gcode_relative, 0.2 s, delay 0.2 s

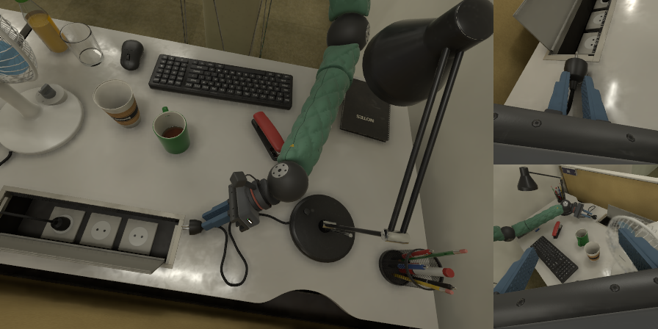R 505 -389 1268, 53 76 -38, 81 -58 -4, 110. L 937 123 786, 46 -76 -47, -83 -17 -53, 18. Camera 1011 171 1350, -38 3 -92, -15 98 10

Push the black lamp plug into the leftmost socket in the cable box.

T2 G91 G1 X0.8 Y-0.3 Z-2.7 A0.1 B0.0 C-0.1 S0.0
